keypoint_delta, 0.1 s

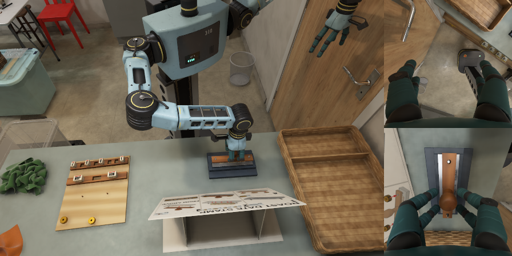R 128 762 448, 0 100 -1, -7 1 100, 33, tips 19 -25 131, 19 24 131, -19 24 131, -19 -24 131. L 507 516 778, 0 100 0, -84 0 -55, 112, tips 19 66 131, 19 -66 131, -19 -66 131, -19 66 131. Base. Camera 863, -4 80 60, 100 5 0

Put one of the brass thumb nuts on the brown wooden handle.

R500500500500500496500500505t500499500i500501500m500502500r500498500 L500500500500500500500500500 B500500500
